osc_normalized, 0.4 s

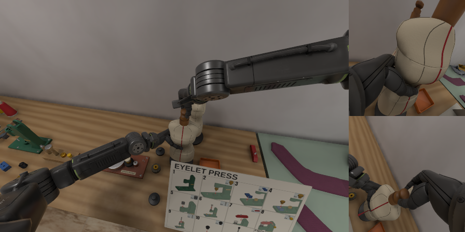R 484 -1 367, 2 -1 -100, 91 41 2, 17, tips 13 18 105, 13 57 106, 5 38 59, -9 35 52, -18 34 46. L 482 0 184, -15 -87 -47, -99 17 0, 58, tips 12 -7 105, 18 -81 107, 3 -74 106, -11 -76 103, -23 -76 91. Base. Camera 134 7 709, 69 5 -73, 8 -100 0

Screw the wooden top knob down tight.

[0.000, -0.001, -0.003, 0.000, 0.000, 0.000, 0.54, -0.076, 0.003, 0.000, 0.074, 0.000, 0.000, 0.000, 0.000, 0.000, 0.000, 0.000, 0.000, 0.000, 0.000, 0.000, 0.000, 0.000, 0.000, 0.000, 0.000, 0.000, -0.06, 0.000, 0.000, 0.000, 0.000, 0.000, 0.000, 0.000, 0.000, 0.000, 0.000, 0.000, 0.000, 0.000, 0.000, 0.000, 0.000, 0.000, 0.000]
